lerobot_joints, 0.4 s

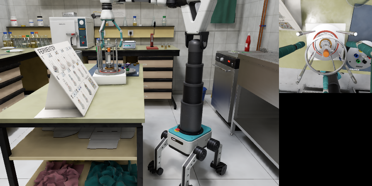R joints 98 54 -102 92 -86 85 12, 536 -258 1047, 0 0 -100, -90 -43 1, 125, tips 0 -69 199, 60 34 199, -59 35 200. Torso joints 454. Base. Camera 1223 870 1157, -61 -74 -30, -77 64 0
{"j1.pos": 98.4, "j2.pos": 53.6, "j3.pos": -101.9, "j4.pos": 91.8, "j5.pos": -85.7, "j6.pos": 84.9, "j7.pos": 11.7, "grip.pos": 71, "thumb_x.pos": 0.0, "thumb_y.pos": -68.7, "thumb_z.pos": 199.2, "index_x.pos": 59.9, "index_y.pos": 34.3, "index_z.pos": 199.5, "middle_x.pos": -59.1, "middle_y.pos": 34.5, "middle_z.pos": 199.7, "t1.pos": 454.2, "forward.pos": 0.0, "left.pos": 0.0, "turn_left.pos": 0.0}

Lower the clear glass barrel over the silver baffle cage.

{"j1.pos": 102.0, "j2.pos": 53.7, "j3.pos": -100.0, "j4.pos": 91.3, "j5.pos": -83.5, "j6.pos": 89.7, "j7.pos": 11.3, "grip.pos": 82, "thumb_x.pos": 0.0, "thumb_y.pos": -79.1, "thumb_z.pos": 199.2, "index_x.pos": 69.0, "index_y.pos": 39.3, "index_z.pos": 199.5, "middle_x.pos": -68.4, "middle_y.pos": 39.7, "middle_z.pos": 199.7, "t1.pos": 454.3, "forward.pos": 0.0, "left.pos": 0.0, "turn_left.pos": 0.0}
